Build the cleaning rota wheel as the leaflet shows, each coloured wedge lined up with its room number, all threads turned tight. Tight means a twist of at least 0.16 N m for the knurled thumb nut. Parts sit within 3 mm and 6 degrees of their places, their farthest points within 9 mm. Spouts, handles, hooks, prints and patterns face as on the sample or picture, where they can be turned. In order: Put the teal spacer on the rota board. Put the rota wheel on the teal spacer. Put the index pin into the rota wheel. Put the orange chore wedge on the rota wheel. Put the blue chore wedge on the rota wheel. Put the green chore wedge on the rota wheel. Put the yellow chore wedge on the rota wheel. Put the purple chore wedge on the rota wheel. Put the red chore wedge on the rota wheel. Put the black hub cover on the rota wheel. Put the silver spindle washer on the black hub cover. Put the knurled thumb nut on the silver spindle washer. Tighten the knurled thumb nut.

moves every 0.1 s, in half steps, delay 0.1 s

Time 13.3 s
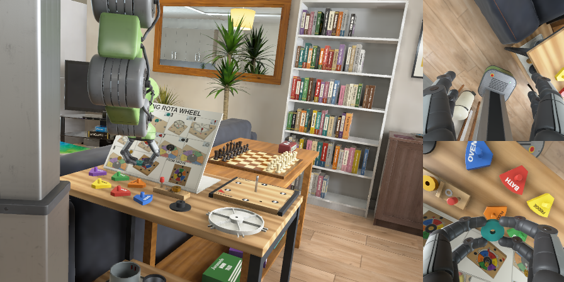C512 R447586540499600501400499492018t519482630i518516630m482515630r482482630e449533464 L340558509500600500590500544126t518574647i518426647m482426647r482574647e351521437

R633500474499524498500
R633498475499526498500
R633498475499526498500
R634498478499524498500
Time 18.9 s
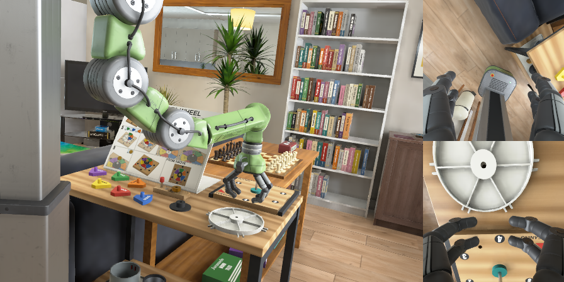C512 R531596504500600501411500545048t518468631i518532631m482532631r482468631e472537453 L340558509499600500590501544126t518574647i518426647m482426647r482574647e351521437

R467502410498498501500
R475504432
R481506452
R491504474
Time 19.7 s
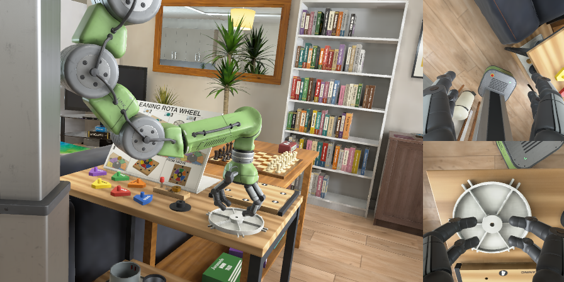C512 R523597483500600500410500544048t518468631i518532631m482532631r482468631e459539441 L340558509499600500590500544126t518574647i518426647m482426647r482574647e351521437

hold
R496498499
Re495484496
R497498497
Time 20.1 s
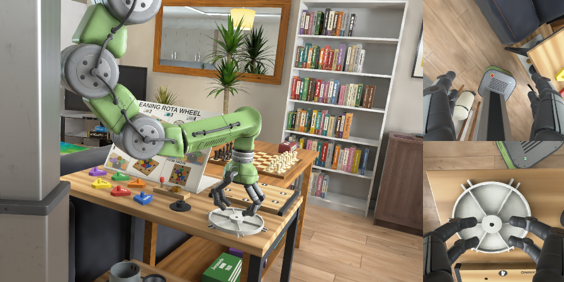C512 R523597483500600500410500544048t518468631i518532631m482532631r482468631e459539441 L340558509499600500590500544126t518574647i518426647m482426647r482574647e351521437

R499498498
hold
hold
R504510499t500505500i500495500m500495500r500505500
R506522500501500498500
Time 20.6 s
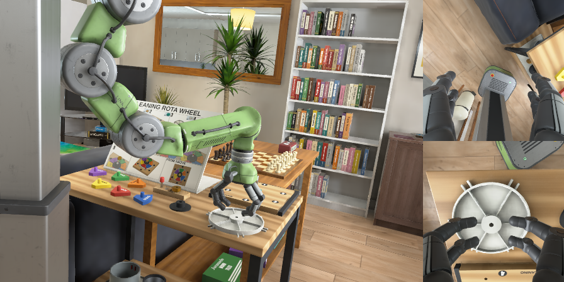C512 R523597483500600500410500544048t518468631i518532631m482532631r482468631e459538440 L340558509499600500590500544126t518574647i518426647m482426647r482574647e351521437

R506528502t500504500m500495500r500505500
R502528501t500505500i500495500m500495500r500505500
R501518498i500495500m500495500r500505500
Rt500504500i500495500m500495500r500505500
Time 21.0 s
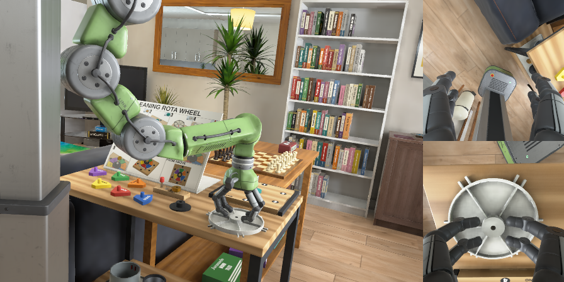C512 R524602483500600500410500544038t518473631i518527631m482527631r482473631e460540441 L340558509499600500590500544126t518574647i518426647m482426647r482574647e351521437

Ri500495500m500495500r500505500
Rt500502500i500495500m500495500r500505500
Rt500503500i500495500m500495500r500505500
Rt500503500i500495500m500495500r500505500
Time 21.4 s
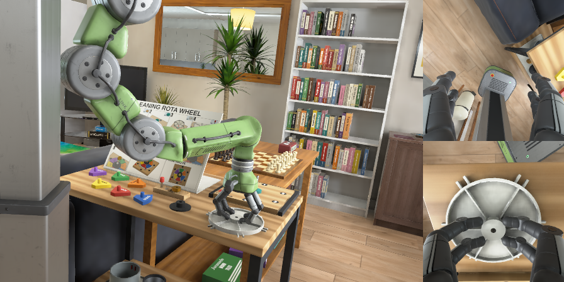C512 R524603483500600500410500544028t518477631i518521631m482521631r482479631e459540441 L340558509499600500590500544126t518574647i518426647m482426647r482574647e351521437

Rt500504500i500494500m500500499r500500499
Rt500501499i500500499m500500499r500500499
Rt500504497i500491495m500491495r500509495
Rt500508495i500486492m500485493r500516493
Rt500509495i500484491m500484492r500517492
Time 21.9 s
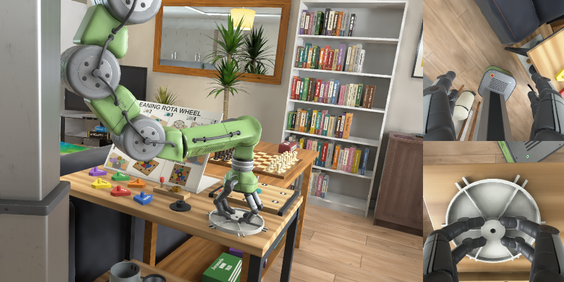C512 R524603483500600500410500544023t518479631i518518631m482519630r482480631e459540441 L340558509499600500590500544126t518574647i518426647m482426647r482574647e351521437

hold
R498496499
R500480500
R501458502
R505438510i500483491m500483492r500518491
R506426521
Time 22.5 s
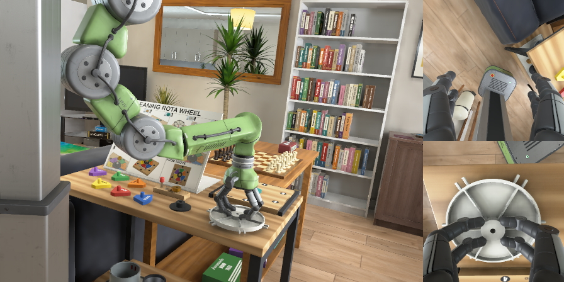C512 R524599484501600500410500544023t518479631i518518631m482519630r482480631e460539441 L340558509499600500590501544126t518574647i518426647m482426647r482574647e351521437

R512428535t500511493i500482489m500481490r500520489
R517440547499502502500t500513493i500480488m500479488r500522488
R523456563t500513492i500479487m500478487r500523487
R527466575
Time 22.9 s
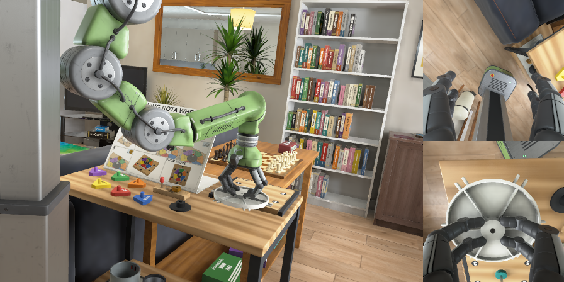C512 R527586491500600500410500545023t518479631i518518631m482519631r482480631e465535446 L340558509499600500590500544126t518574647i518426647m482426647r482574647e351521437

R535478592
R540486604
R541488613502502499500
R540490617
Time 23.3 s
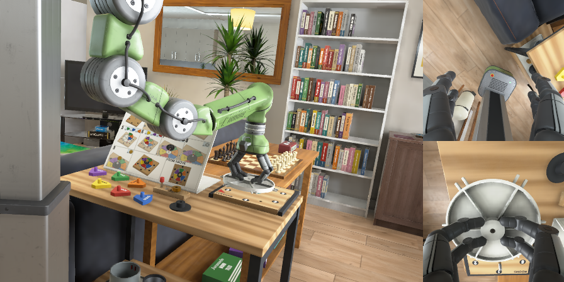C512 R534581509499600499411500545022t518479631i518518631m482519631r482480632e477530459 L340558509499600500590500544126t518574647i518426647m482426647r482574647e351521437

R540494610502502499500
R535498598e550448578 Le500502500
R525502570
R516506544
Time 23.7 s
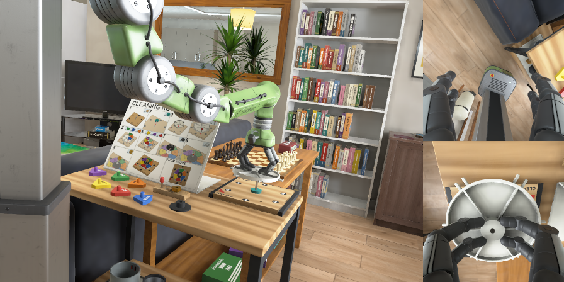C512 R543580532499600499411500546022t518479631i518518631m482519631r482480632e490521476 L340558509499600500590500544126t518574647i518426647m482426647r482574647e351521437

R507506519
R501500504
hold
hold
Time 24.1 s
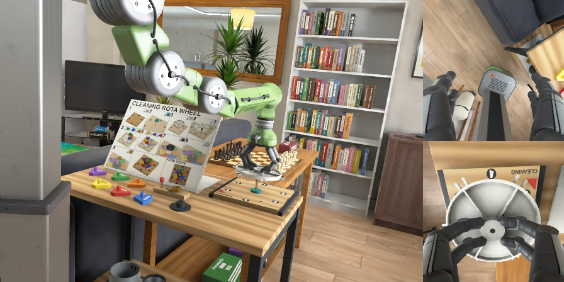C512 R545582539500600500411500546022t518479631i518518631m482519631r482480632e493517481 L340558509499600500590500544126t518574647i518426647m482426647r482574647e351521437

R499504498501502496500
R498510499
R498512499501500496500
R499510498501500498500
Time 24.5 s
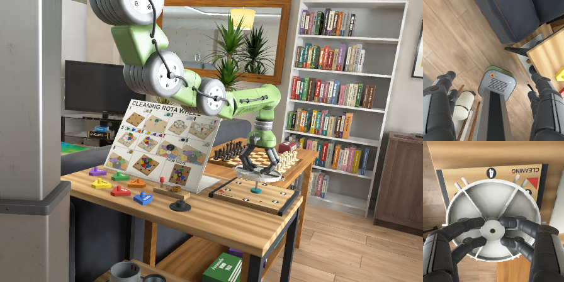C512 R545583539501600500412501547022t518479631i518518631m482519631r482480632e492518481 L340558509499600500590501544126t518574647i518426647m482426647r482574647e351521437

R499516496
R499524496
R499532498
R498534499
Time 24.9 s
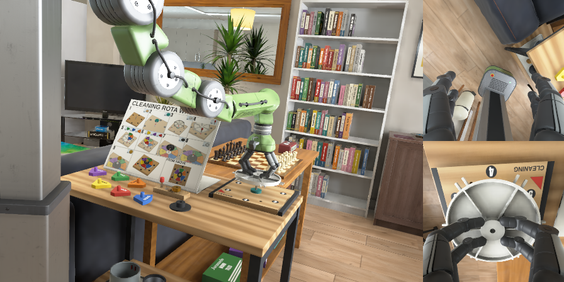C512 R545587538502600500412501547022t518479631i518518631m482519631r482480632e492520481 L340558509499600500590500544126t518574647i518426647m482426647r482574647e351521437

R497534497
R497530497
R499520498
R499510498
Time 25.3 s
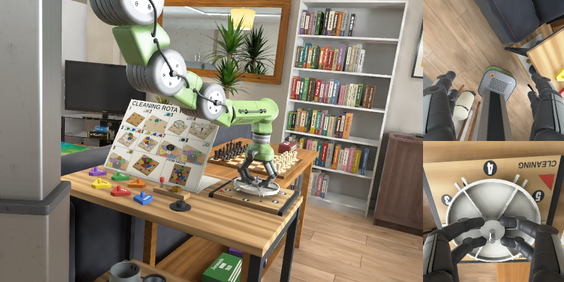C512 R545595539502600500412501547022t518479631i518518631m482519631r482480632e492521481 L340558509499600500590501544126t518574647i518426647m482426647r482574647e351521437

hold
hold
Rt500510494i500484491m500483490r500518490
Rt500504498i500494497m500494497r500507497
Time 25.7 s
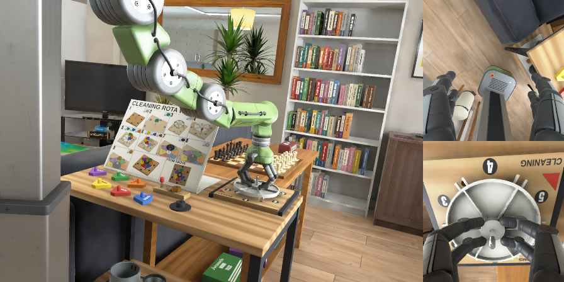C512 R545596539502600501412502547022t518479631i518518631m482519631r482480632e493521481 L340558509499600500590500544126t518574647i518426647m482426647r482574647e351521437

R499496498t500499500i500501500m500501500r500499500
Rt500498500
R498494499t500497500i500502500m500502500r500497500
R497492497t500497500i500503500m500503500r500497500
R494480494t500495500i500508500m500506500r500494500
R488470486i500508500m500507500
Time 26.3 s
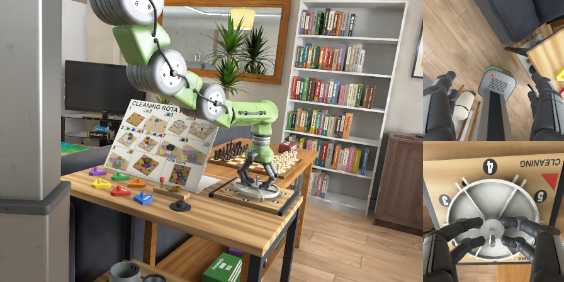C512 R545595538502600501412502547028t518476631i518520631m482521631r482477632e492521481 L340558509499600500590501544126t518574647i518426647m482426647r482574647e351521437

R468468467500496500500m500505500r500496499
R446476444499492502500
R428484426499488502500
R422490418499482502500t501500500
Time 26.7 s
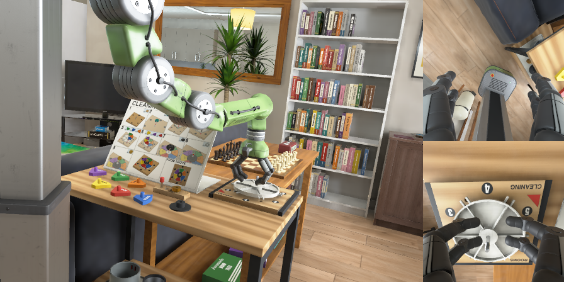C512 R537590531502600501410501544038t518473631i518527631m482527631r482473631e486526474 L340558509499600500590501544126t518574647i518426647m482426647r482574647e351521437

R421496428498480501500
R421500445498482501500
R417502464498482501500
R410502479498482501500
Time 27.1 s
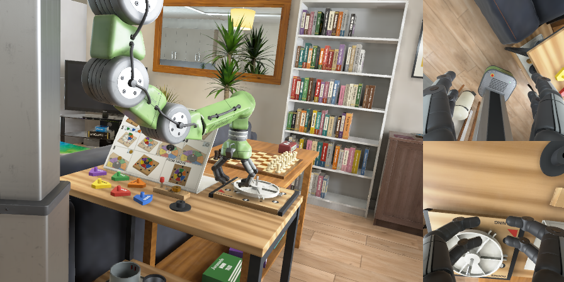C512 R521589518502600501405501532039t519473631i518527631m482527631r482473631e472534460 L340558509499600500590501544126t518574647i518426647m482426647r482574647e351521437

R406500494499482502500
R402500508499480502500
R394500524499478502500
R388500537499478502500
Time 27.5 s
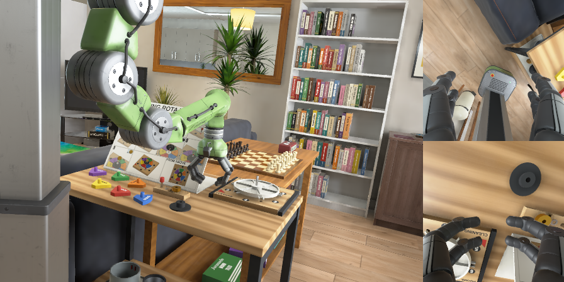C512 R501589518502600501402501518039t519473631i518527631m482527631r482473631e462536452 L340558509499600500590501544126t518574647i518426647m482426647r482574647e351521437

R385500549499478502500
R383500554499476502500
R390500554499478502500
R402500548499484502500
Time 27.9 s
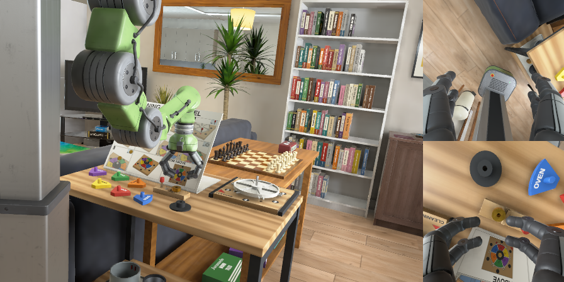C512 R478590528502600500400502502039t519473631i518527631m482527631r482473631e457537454 L340558509499600500590501544126t518574647i518426647m482426647r482574647e351521437

R424502536501490502500
R449504524
R476502511
hold
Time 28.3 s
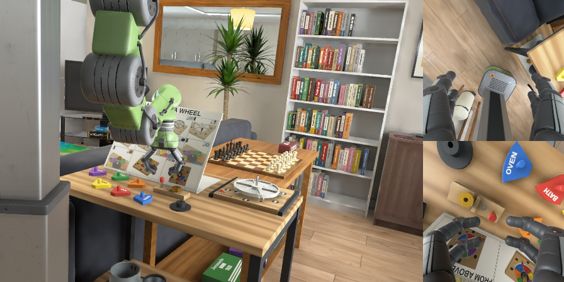C512 R463590536501600500400501496039t519473631i518527631m482527631r482473631e454537459 L340558509499600500590500544126t518574647i518426647m482426647r482574647e351521437

hold
R501498498
R501500498t500503500i500496500m500497500r500503500
R502508501t500505500i500494500m500495500r500505500
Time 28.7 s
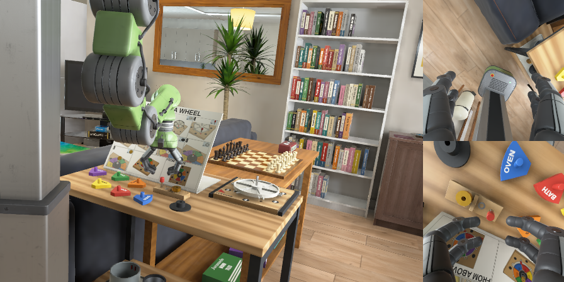C512 R463590536500600500400500496039t519473631i518527631m482527631r482473631e454537459 L340558509499600500590500544126t518574647i518426647m482426647r482574647e351521437

R504516501t500505500m500495500r500505500
R504522499i500494500m500495500r500505500
R502522499t500502500i500494500m500495500r500505500
R502514499t500502500i500494500m500495500r500505500
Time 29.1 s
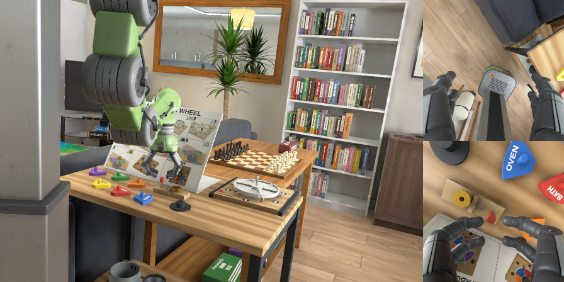C512 R464594536500600500400500496027t519478631i518521631m482521631r482478631e454538459 L340558509499600500590500544126t518574647i518426647m482426647r482574647e351521437

Rt500503500i500494500m500495500r500505500
Rt500504500i500494500m500495500r500505500
Rt500504500i500494500m500495500r500505500
Rt500504500i500494500m500494500r500505500
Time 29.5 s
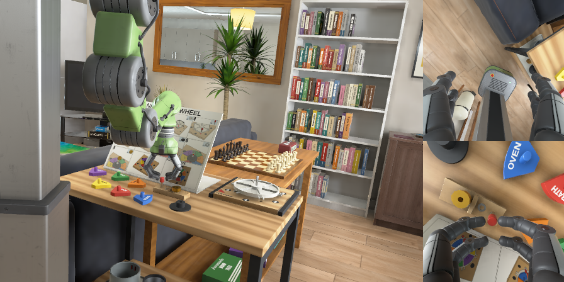C512 R464595536500600500400500496016t519482631i518514631m482515631r482484631e454538459 L340558509499600500590500544126t518574647i518426647m482426647r482574647e351521437

Rt500504500i500494500m500494500r500505500
Rt500500499i500499499m500494500r500505500
Rm500494500r500505500
Rm500494500r500505500
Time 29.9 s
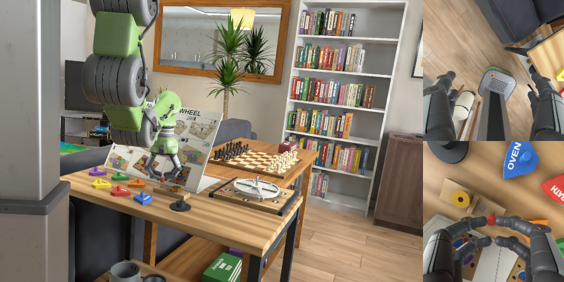C512 R464595536500600500400500496012t519483631i518511632m482509631r482490631e454538459 L340558509499600500590500544126t518574647i518426647m482426647r482574647e351521437

Rr500505500
Rt500505499i500494497m500496497r500504497
Rt500509497i500489494m500491493r500509493
R501496498t500511495i500485491m500487489r500513490
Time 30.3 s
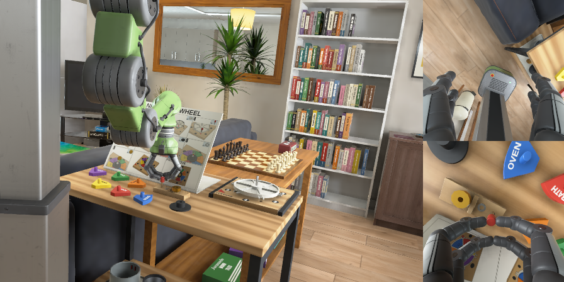C512 R464595536500600500400500496010t519484630i518510631m482505631r482493631e454538459 L340558509499600500590500544126t518574647i518426647m482426647r482574647e351521437

R501482498i500485491m500488491
R501464496t500510495i500483491m500487492r500513493
R511450493r500513493
R525444487i500483490
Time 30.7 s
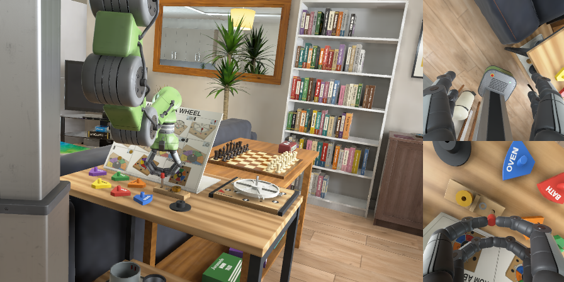C512 R464591536500600501400500496009t519485630i518510631m482505629r482494629e454538459 L340558509499600500590500544126t518574647i518426647m482426647r482574647e351521437

R551452476
R573468466
R598484459
R616496456
